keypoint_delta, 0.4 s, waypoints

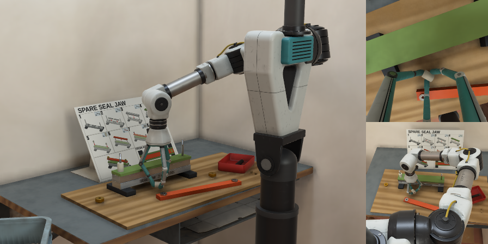R -84 637 1857, 0 100 0, 100 0 -10, 19, tips 0 -15 198, 14 8 199, -15 8 199. Base. Camera 674, 0 22 98, 100 0 0

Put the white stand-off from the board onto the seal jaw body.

R499481499516499500487499502t500506498i487494496m513494496
